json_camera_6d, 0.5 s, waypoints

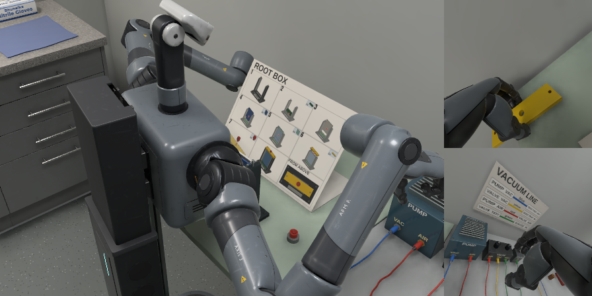R 389 89 923, 24 75 62, 96 -27 -4, 54, tips 17 11 124, 27 81 125, 6 82 125, -13 40 66. L 161 -158 1746, 1 80 60, -80 36 -48, 43, tips 17 -14 124, 26 -75 125, 6 -72 125, -13 -40 67. Base. Camera 943, 0 -80 -60
{"right": {"position": [0.389, 0.089, 0.923], "rotation": [-0.132, -0.605, 0.785, 0.962, -0.268, -0.044], "gripper": 0.054, "thumb": [0.017, 0.011, 0.124], "index": [0.027, 0.081, 0.125], "middle": [0.006, 0.082, 0.125], "ring": [-0.013, 0.040, 0.066]}, "left": {"position": [0.161, -0.158, 1.746], "rotation": [0.598, 0.475, -0.645, -0.801, 0.361, -0.477], "gripper": 0.043, "thumb": [0.017, -0.014, 0.124], "index": [0.026, -0.075, 0.125], "middle": [0.006, -0.072, 0.125], "ring": [-0.013, -0.040, 0.067]}, "base": [0.000, 0.000, 0.000]}

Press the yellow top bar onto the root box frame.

{"right": {"position": [0.389, 0.088, 0.924], "rotation": [-0.132, -0.605, 0.786, 0.963, -0.267, -0.044], "gripper": 0.054, "thumb": [0.017, 0.011, 0.124], "index": [0.027, 0.081, 0.125], "middle": [0.006, 0.082, 0.125], "ring": [-0.013, 0.040, 0.066]}, "left": {"position": [0.144, -0.199, 1.748], "rotation": [0.619, 0.488, -0.615, -0.783, 0.451, -0.429], "gripper": 0.023, "thumb": [0.022, -0.062, 0.106], "index": [0.024, -0.050, 0.118], "middle": [0.006, -0.048, 0.114], "ring": [-0.013, -0.040, 0.061]}, "base": [0.000, 0.000, 0.000]}
